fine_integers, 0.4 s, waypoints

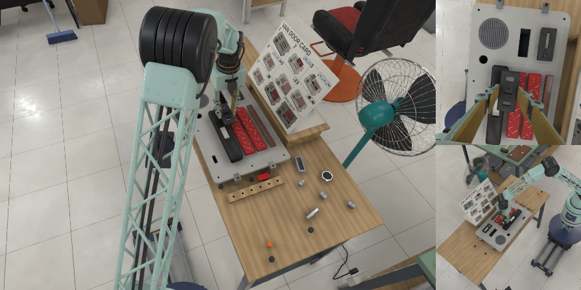R 701 -504 132, -2 1 -100, -3 -100 -1, 53. Base. Camera -38 -177 1036, 53 -21 -82, -36 -93 0
70085,-50376,13189,-31316,487,353,5314,0,0,0

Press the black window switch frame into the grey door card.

84456,-53904,12127,-31408,136,-4,4029,18,4,0
